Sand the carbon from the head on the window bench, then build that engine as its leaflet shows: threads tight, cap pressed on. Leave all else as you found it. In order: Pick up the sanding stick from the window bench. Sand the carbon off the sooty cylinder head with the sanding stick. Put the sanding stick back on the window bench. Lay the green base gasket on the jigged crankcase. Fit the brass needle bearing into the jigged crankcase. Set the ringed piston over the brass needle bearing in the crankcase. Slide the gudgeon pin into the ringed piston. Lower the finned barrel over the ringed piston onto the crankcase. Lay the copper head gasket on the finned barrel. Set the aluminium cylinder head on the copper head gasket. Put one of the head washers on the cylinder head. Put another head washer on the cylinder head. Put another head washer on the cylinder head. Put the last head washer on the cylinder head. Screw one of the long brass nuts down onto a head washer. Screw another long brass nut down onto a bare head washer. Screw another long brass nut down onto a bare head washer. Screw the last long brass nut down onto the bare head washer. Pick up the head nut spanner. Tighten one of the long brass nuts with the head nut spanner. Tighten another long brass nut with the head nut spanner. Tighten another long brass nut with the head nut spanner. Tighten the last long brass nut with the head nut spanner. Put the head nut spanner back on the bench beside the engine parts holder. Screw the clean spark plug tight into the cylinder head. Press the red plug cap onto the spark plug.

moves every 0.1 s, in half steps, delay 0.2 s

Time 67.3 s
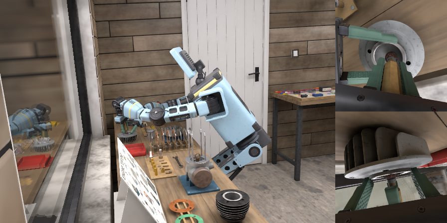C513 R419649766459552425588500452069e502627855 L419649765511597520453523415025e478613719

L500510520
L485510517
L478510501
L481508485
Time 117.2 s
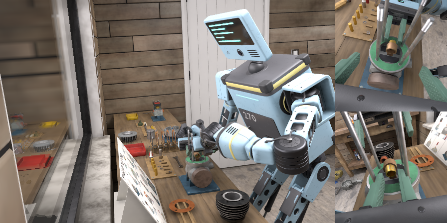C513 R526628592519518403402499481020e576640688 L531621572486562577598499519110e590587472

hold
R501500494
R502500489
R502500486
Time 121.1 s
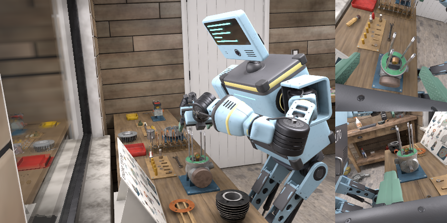C513 R532605666517518403401499483000e596622724 L523591565487563577599499517110e587572474

B497466481
B497466481
B497467482
B497469483
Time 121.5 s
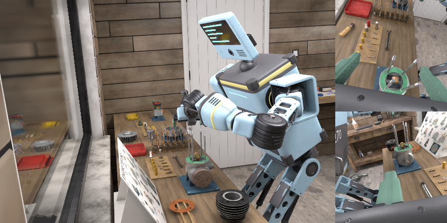C513 R532605684511518402401499488000e599622739 L518591584492563578599499512110e576572490

B498473485
B498477487
B499482490
B499488493
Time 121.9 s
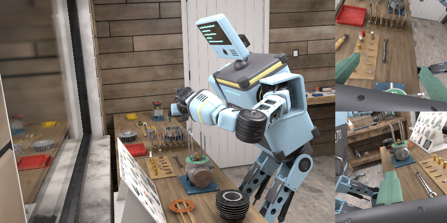C513 R533605703506518402400499494000e602622753 L513590604496563578600499506110e567572506

hold
L500500497501500502500
hold
hold
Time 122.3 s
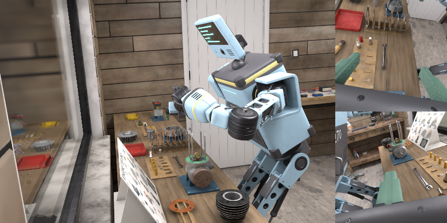C513 R533605711504518402400499496000e604622759 L512591612497563578600499504110e563572512

hold
hold
hold
R473510523515494523540
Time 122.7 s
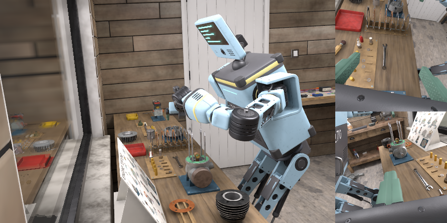C513 R533605710504518402400499496000e604622759 L512591611497562578600500504110e563573512

R443522551531486547540e437470543
R421528568542476561540e425434570
R413530577548468569540e419418569
R407528583550460572540e413424551
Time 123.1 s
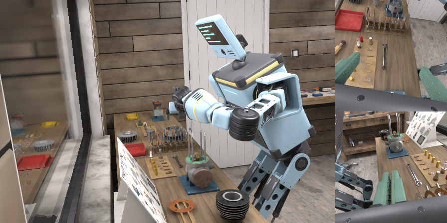C513 R527607715505530405402482490012e597619763 L512591611497562578600500504110e563573512

R403530587552452571533
R401532591554444564500
R402530590554440557500
R420526576544446544500
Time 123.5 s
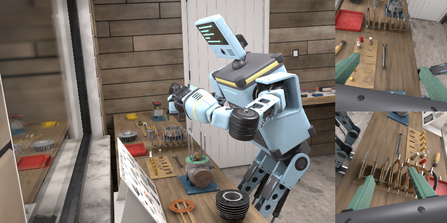C513 R507614733504565424431447451069e578602775 L512591611497562578600500504110e563573512

R438524560536454531500
R446522554532458526500
R444522552531458524500
R446526551532458519500
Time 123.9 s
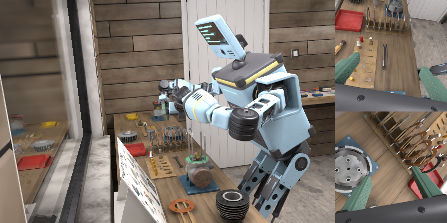C513 R489619749504587452478454414074e563585779 L512591611497562578600500504110e563573512

R448526547531456514500
R447526546531454514500
R445538550533452513500
R444552552534448509500
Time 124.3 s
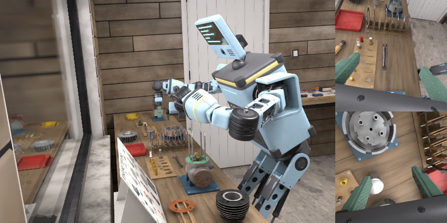C513 R478624761502597474513474404074e553584775 L512591611497562578600500504110e563573512

R458558537526460505500
R480556513514482502500
R496540501
hold
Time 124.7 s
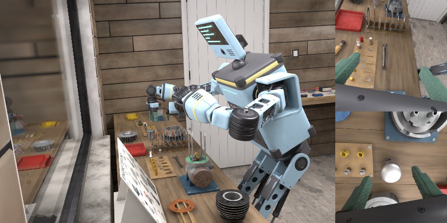C513 R467634772500600497546497411074e543588768 L512591611497562578600500504110e563573512

hold
hold
hold
hold
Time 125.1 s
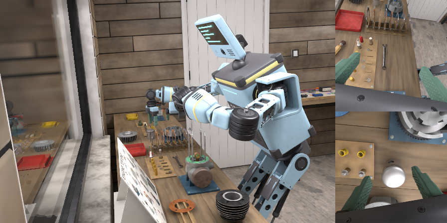C513 R466639772500600499548499412074e543590768 L512590611497562578600500504110e563573512

hold
R499500498
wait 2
R488518491500502500496
R476536485
R473544485500502500500
R477538490503504500500
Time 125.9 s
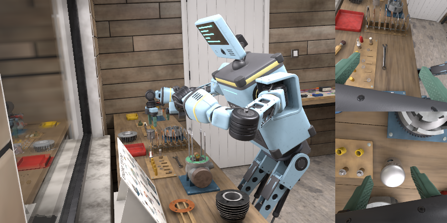C513 R464641770500600499547499412070e542591766 L512590611497562578600500504110e563573512

R488534494
R496530498
R500520500
hold
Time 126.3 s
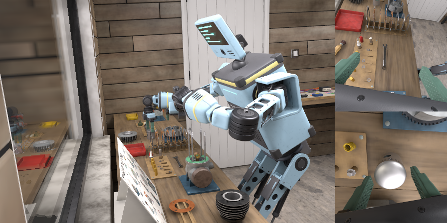C513 R460650769500600500545500411070e537595761 L512591611497562578600500504110e563573512

hold
R500498500500500500460
R501498502500500500460
R500500500500500500460
hold
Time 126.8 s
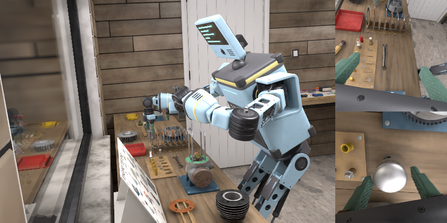C513 R460651769500600500545500411070e537595760 L512590611497562578600500504110e563573512

hold
R500500500500500500460
R500500500498500501490
R500500500498500501490
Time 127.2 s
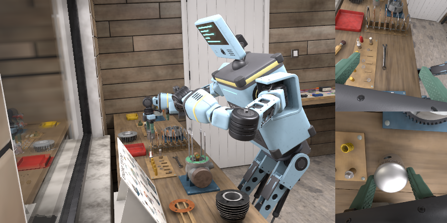C513 R460651769500600500545500411056e537595760 L512591611497562578600500504110e563573512

R500500500500500500490
hold
hold
hold
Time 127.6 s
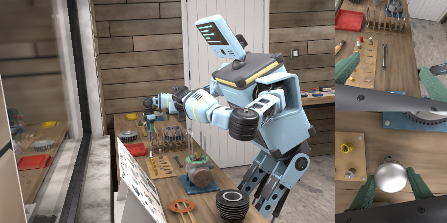C513 R460651769500600500545500411056e537595761 L512591611497562578600500504110e563573512

hold
R497474482
R491446462
R484422447
R484410437
R483404432
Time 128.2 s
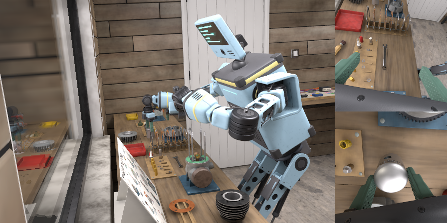C513 R459646765500600500545500411056e537594761 L512591611497562578600500504110e563573512

R483404432
R482404433e465456484
R483406435e466438491
R486416443e470438490
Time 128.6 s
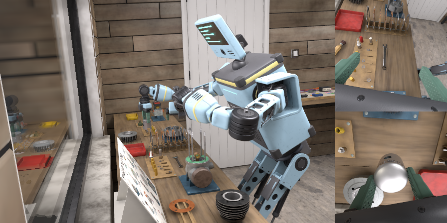C513 R456625750500600500545500411056e531590757 L512591611497562578600500504110e563573512

R487430450e476452485
R488444461e479458486
R494460472e486468491
R496478485e494484495
